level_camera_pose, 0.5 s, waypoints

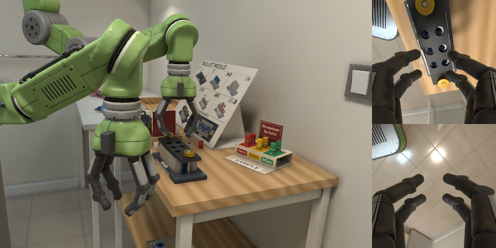R -98 272 480, 0 100 0, 94 0 -33, 28, tips 18 -22 147, 18 22 147, -18 22 147, -18 -22 147. L -14 236 795, 1 100 0, 99 -1 14, 40, tips 18 28 147, 18 -28 147, -18 -28 147, -18 28 147. Base. Camera 346, 1 26 96, 100 -4 0
R476568370500600500594500467028t500500500i500500500m500500500r500500500 L496559449501600500599499514040t500500500i500500500m500500500r500500500 B500500500

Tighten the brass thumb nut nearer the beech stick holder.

Ri500501500 L495560457500600500551500586041
